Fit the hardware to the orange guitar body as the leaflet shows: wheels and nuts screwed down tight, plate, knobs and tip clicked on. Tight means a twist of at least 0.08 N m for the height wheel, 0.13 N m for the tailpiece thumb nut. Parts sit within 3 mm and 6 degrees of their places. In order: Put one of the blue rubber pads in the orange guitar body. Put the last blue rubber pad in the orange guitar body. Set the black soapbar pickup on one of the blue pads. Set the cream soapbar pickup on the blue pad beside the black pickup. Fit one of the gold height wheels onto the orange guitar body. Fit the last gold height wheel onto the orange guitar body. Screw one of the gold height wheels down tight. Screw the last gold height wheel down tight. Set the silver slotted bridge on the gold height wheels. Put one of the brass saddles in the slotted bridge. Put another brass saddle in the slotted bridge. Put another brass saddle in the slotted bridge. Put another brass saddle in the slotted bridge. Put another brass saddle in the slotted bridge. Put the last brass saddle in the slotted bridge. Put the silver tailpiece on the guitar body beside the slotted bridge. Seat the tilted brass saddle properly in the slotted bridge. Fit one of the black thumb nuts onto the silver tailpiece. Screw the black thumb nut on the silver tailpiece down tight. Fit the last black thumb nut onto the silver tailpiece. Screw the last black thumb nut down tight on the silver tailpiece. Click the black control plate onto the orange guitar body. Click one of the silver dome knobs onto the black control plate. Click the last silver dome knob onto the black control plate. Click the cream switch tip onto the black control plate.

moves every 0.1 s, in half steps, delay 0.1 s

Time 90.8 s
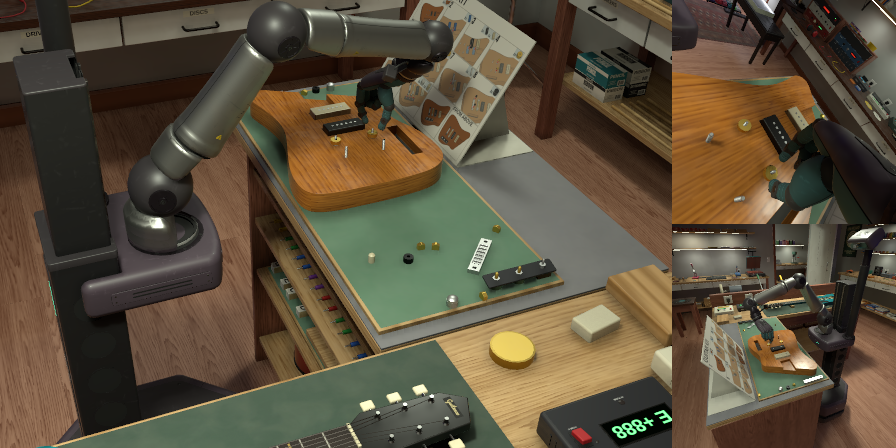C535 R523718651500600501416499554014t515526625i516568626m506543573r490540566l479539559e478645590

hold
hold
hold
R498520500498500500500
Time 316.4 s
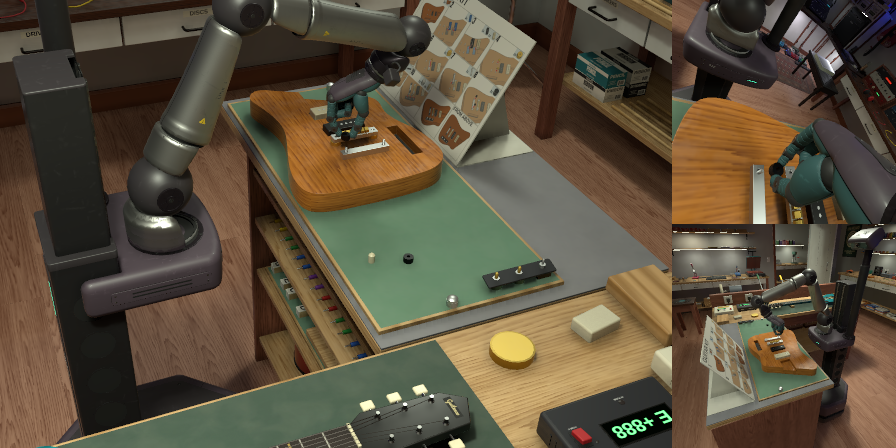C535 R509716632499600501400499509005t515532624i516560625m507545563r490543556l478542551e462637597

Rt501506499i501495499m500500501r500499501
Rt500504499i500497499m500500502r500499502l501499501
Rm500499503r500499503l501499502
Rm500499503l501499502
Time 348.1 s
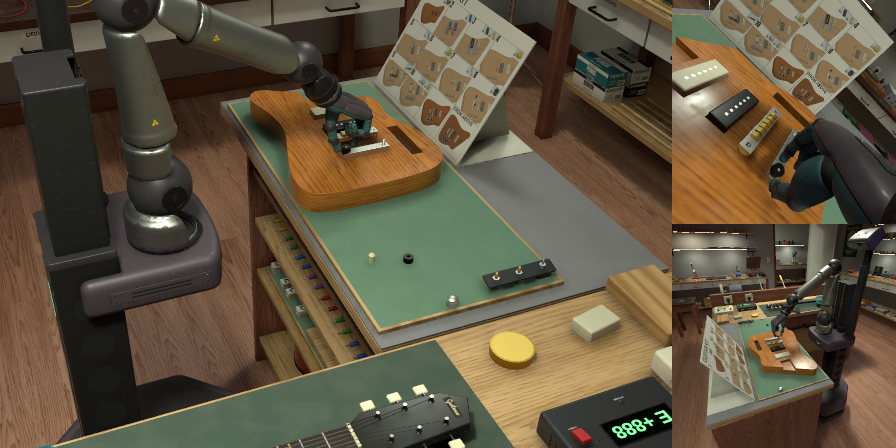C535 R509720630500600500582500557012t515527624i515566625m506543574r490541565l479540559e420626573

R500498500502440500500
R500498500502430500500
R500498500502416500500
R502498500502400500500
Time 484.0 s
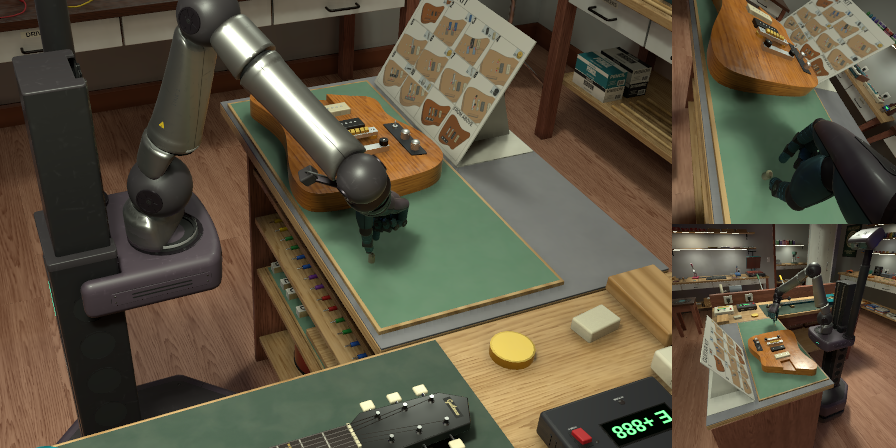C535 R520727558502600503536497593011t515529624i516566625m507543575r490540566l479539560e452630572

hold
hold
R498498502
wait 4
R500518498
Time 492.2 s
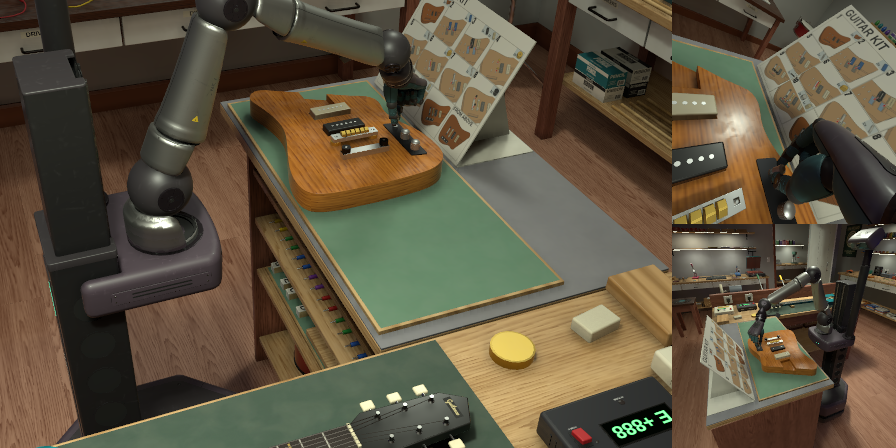C535 R535720660501600503537496593000t516536624i516558625m507545563r490543556l478542551e456634595

Rt502520492i504479491m500500502r500499501l501499501
Rt503530485i506470484
Rt504531485m499500500
Ri506469483m500500499r500501499
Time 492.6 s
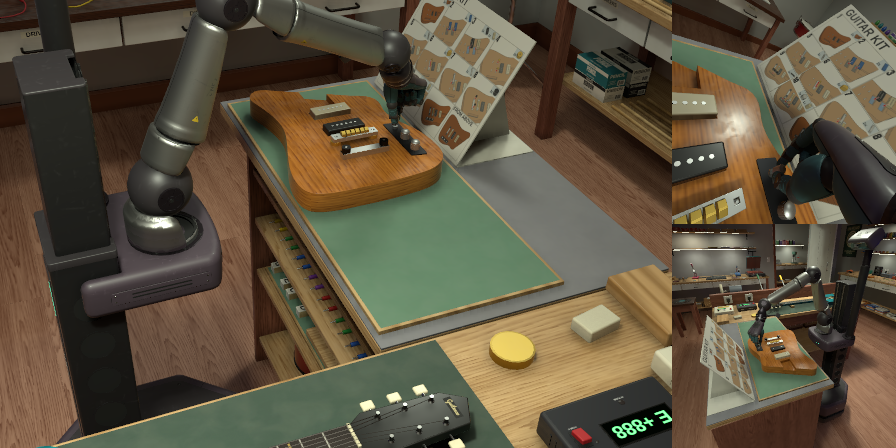C535 R535721660501600503537496593000t515538623i516557625m507545564r490542557l479541552e456634595

R498504498l500501499
R498506498
R498510498
R500512498
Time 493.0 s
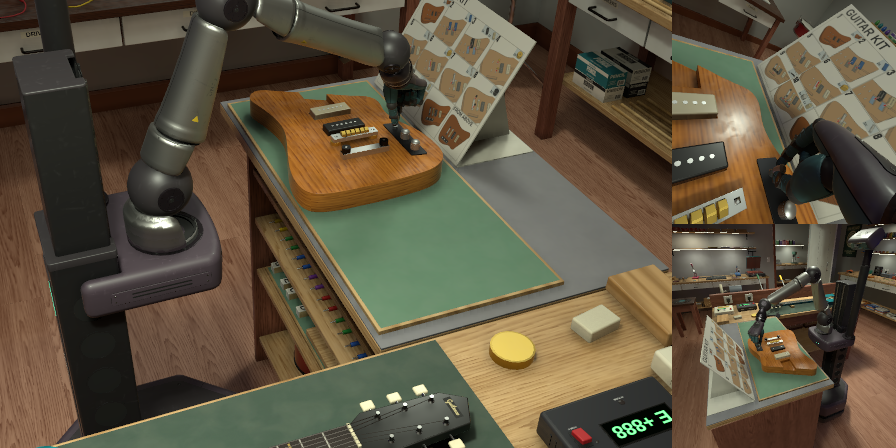C535 R535721660501600503537496593000t515538623i517557625m507545563r490543556l478542551e456634595

R500514498
R500514498
R498516498
R498518498
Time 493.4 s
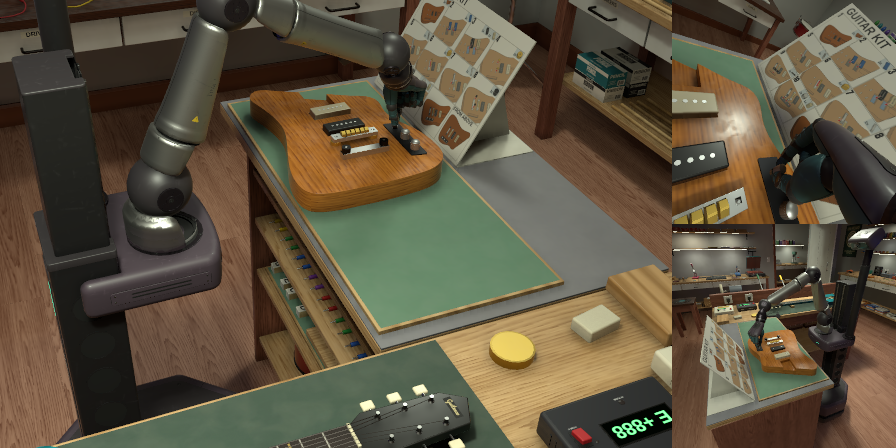C535 R535722660502600504537496593000t515538624i517557625m507545563r490543556l478542551e457634595

R500520498
R500516498
R500516498
hold
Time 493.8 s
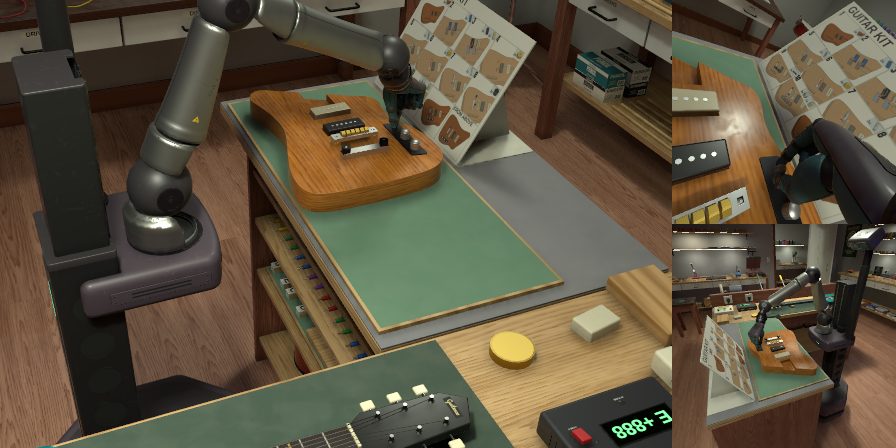C535 R535723660502600504537496593000t514538624i517557625m507545563r490543556l478542551e457634595

R500514498498500502500t506530485i505470484
hold
R500514498
hold
R500508498
R500500498
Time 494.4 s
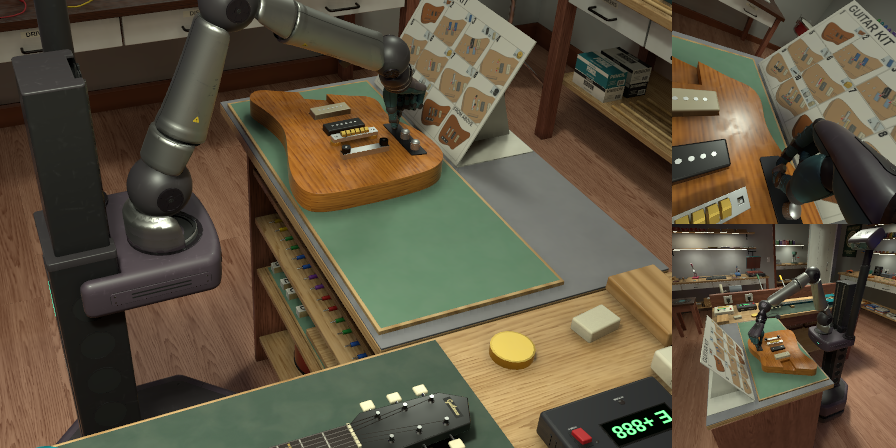C535 R535723660501600504537496593000t515538623i517557625m507545563r490543556l478542551e457634595

R500494498
R500494498
R500494498
hold
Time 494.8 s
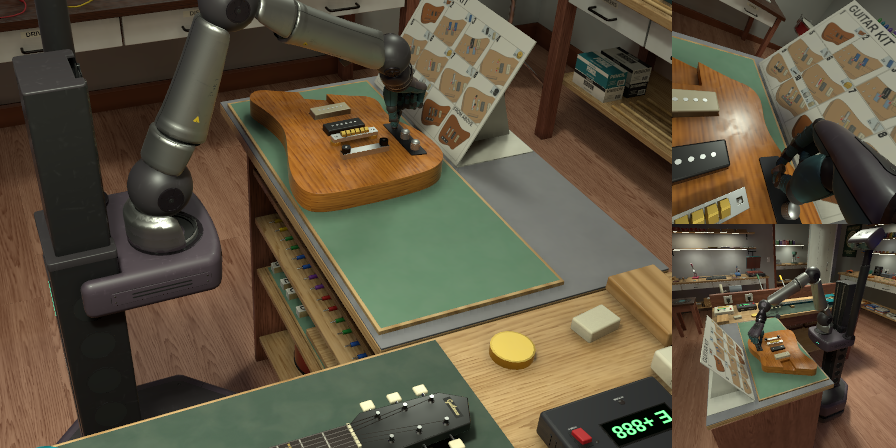C535 R535723660501600503537497593000t515537624i517557625m507545563r490543556l478542551e457634595

hold
R498500496
R498506496
hold
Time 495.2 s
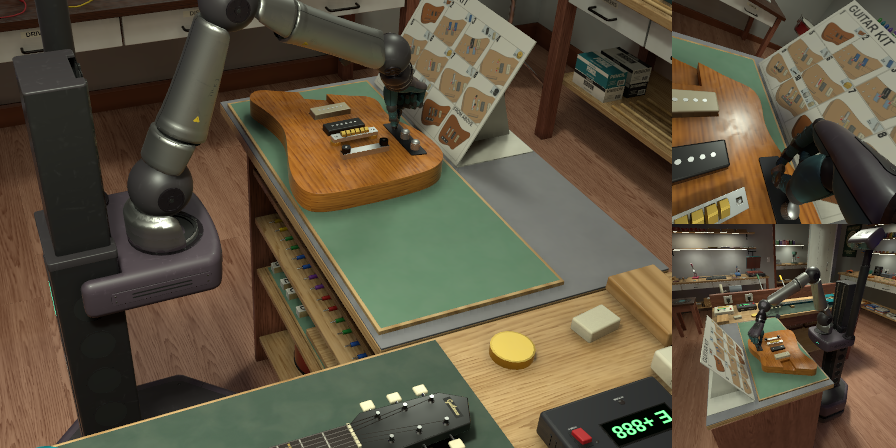C535 R535722660501600503537497593000t515537624i517557625m507545563r490543556l478542551e457634595

R500506498t507530485
hold
hold
hold
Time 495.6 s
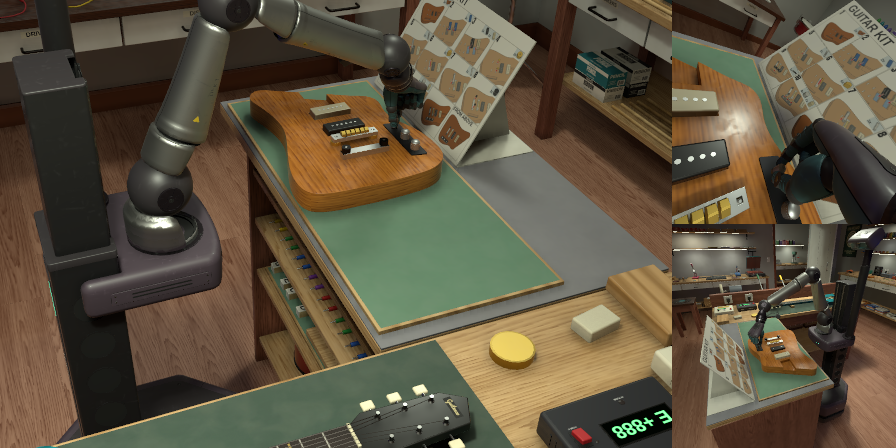C535 R536723660501600503537497593000t516537624i517557625m507545563r490543556l478542551e457634595

Rt502516494i502484494
Rt499500500i500500501
Rt500498500i500502500
Rt500496500i500504500
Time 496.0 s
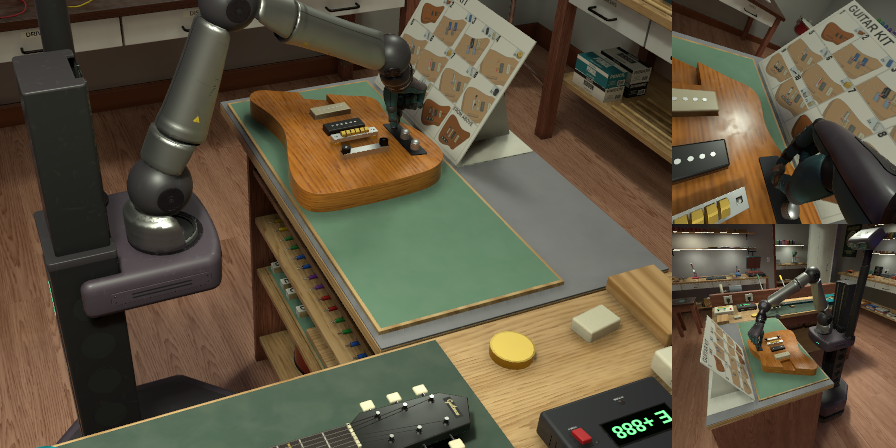C535 R536723660501600503537497593000t516536624i516557626m507545563r490543556l478542551e457634595

Rt500490500i500510499m500500502r500499502l500499501
Rt499475500i499524500m500499505r500500504l501498505
Rt499474500i499523500m500500506r500499504l500499503
Rm499500506r500497504l500498505
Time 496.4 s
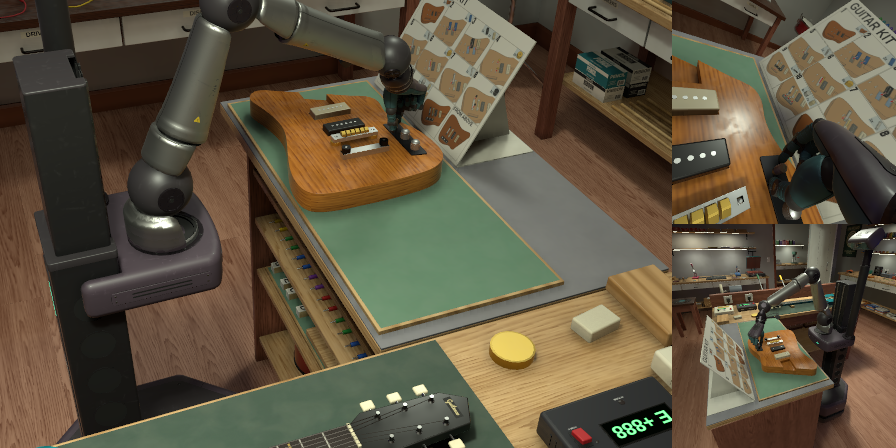C535 R536723660501600503537497593018t516524624i516570625m507544566r490542558l478541553e457634595

Rt500494500m499500506r500498504l500499504
Rr500499505
Rt500501500
Rt500501500l501500501
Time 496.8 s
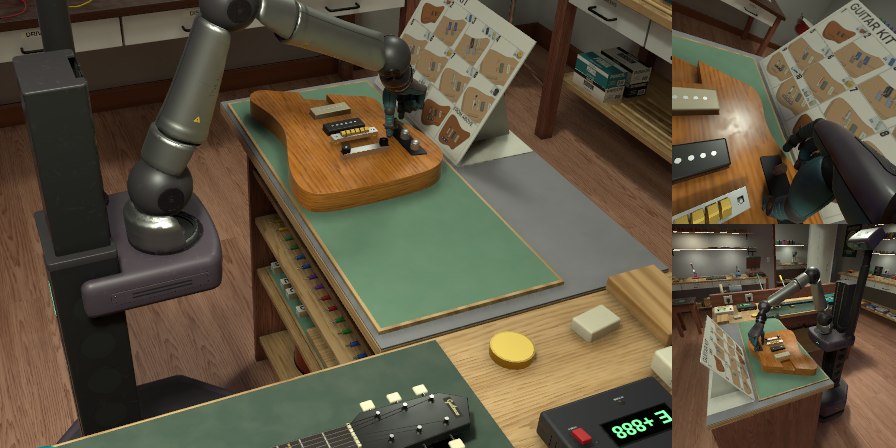C535 R535723660501600503537497593042t515507624i515585625m506544573r490540564l478539558e457634595

R498492498
R498478498l500500501
R498458498
R500442498
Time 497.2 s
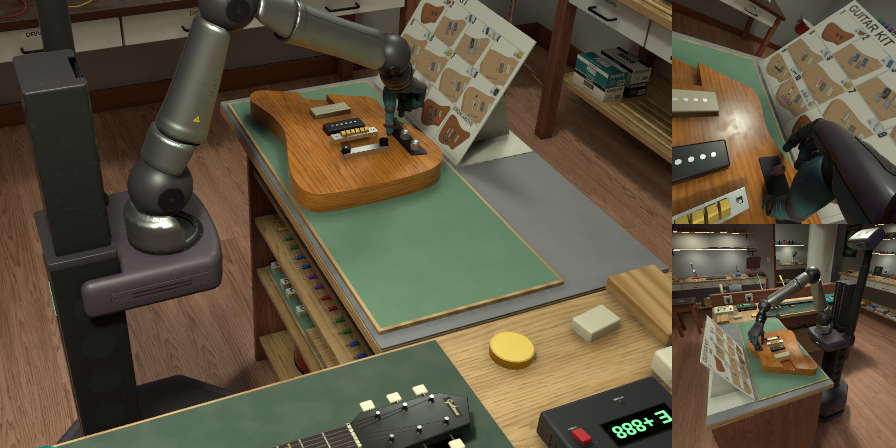C535 R535722660501600503537497593041t515508624i515585625m506544574r490540566l479539559e457634595

R491424493
R476406487
R459390481
R449376478
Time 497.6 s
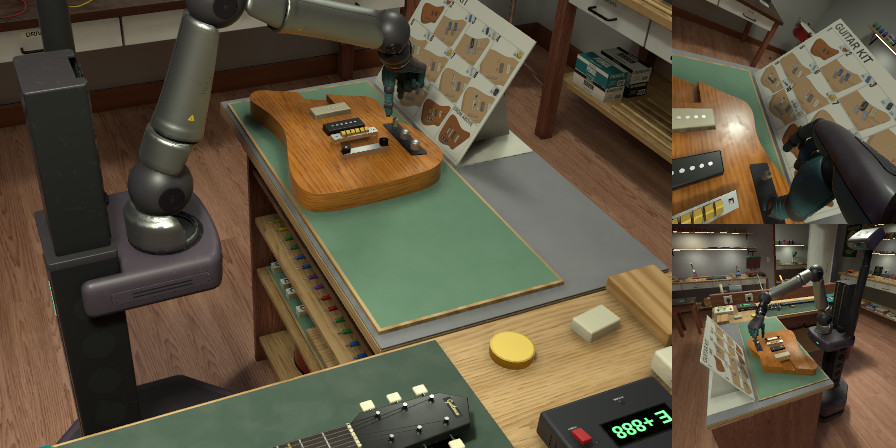C535 R533709659501600503537497593041t515508624i515585625m506544574r490540566l478539559e452632593

R449380478
R455394479
R468424484
R483456490
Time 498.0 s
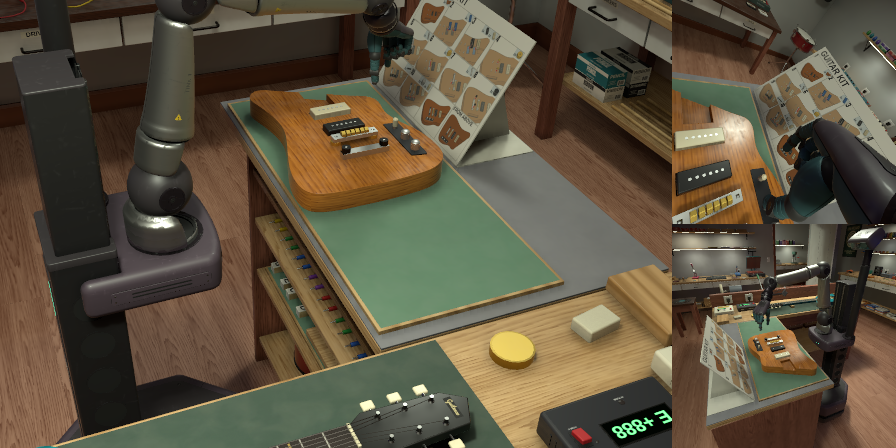C535 R525689655501600503537497593041t515508624i515585625m506544574r490540566l478539559e441628587

hold
hold
hold
hold
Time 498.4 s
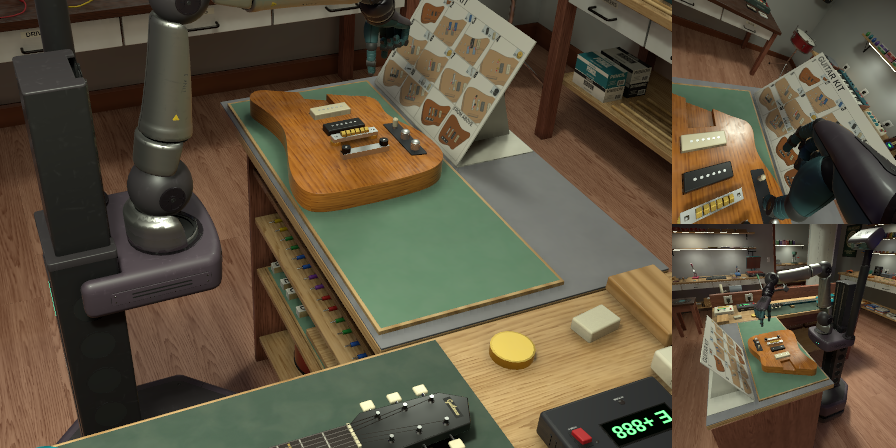C535 R524686655501600503537497593041t515508624i515585625m506544574r490540566l478539559e439627586

hold
hold
hold
hold
